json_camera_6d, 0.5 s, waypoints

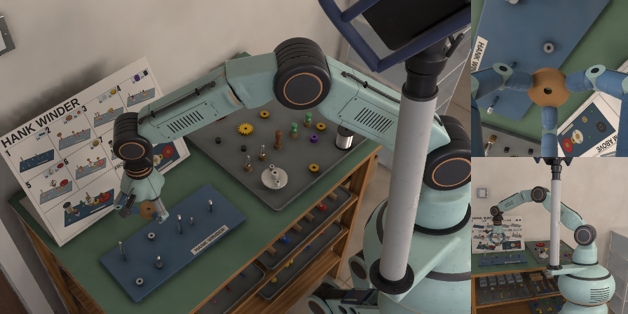R -201 123 1275, 1 65 76, -70 -54 47, 36, tips 0 -27 133, 22 13 132, -22 13 132. Base. Camera 1162, 0 -65 -76
{"arm": {"position": [-0.201, 0.123, 1.275], "rotation": [-0.716, 0.537, -0.445, -0.698, -0.544, 0.467], "gripper": 0.036, "thumb": [0.000, -0.027, 0.133], "index": [0.022, 0.013, 0.132], "middle": [-0.022, 0.013, 0.132]}, "base": [0.000, 0.000, 0.000]}

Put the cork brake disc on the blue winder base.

{"arm": {"position": [-0.257, 0.176, 1.236], "rotation": [-0.815, 0.442, -0.375, -0.580, -0.619, 0.530], "gripper": 0.022, "thumb": [0.000, -0.021, 0.130], "index": [0.016, 0.009, 0.128], "middle": [-0.016, 0.009, 0.129]}, "base": [0.000, 0.000, 0.000]}
